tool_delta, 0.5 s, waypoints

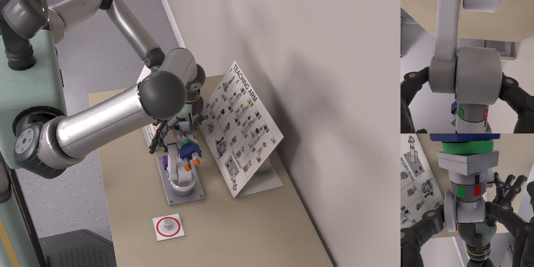R -13 1100 1132, -6 98 20, -97 -1 -23, 39, tips 0 -30 144, 23 78 145, 0 26 146, -23 89 140. L -32 1212 1156, 23 47 -86, 97 0 25, 69, tips 0 38 145, 23 -90 139, 0 -48 146, -23 -93 137. Base. Camera 1432, 2 71 71, 100 -3 0

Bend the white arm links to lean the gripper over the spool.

R577500522498508501485t500537483i500500500m500449468r500501500 L500500499500500500503t500502500i500499499m500498500r500497497 B500500500
